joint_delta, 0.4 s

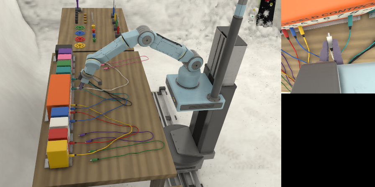R joints -9 54 -2 69 -11 37 -2, 779 94 104, 43 2 -90, 3 -100 0, 11. Torso joints 539. Base. Camera 721 1466 1138, -18 -77 -62, -98 17 7

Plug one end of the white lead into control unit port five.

R455530469437491545544489 B500500500
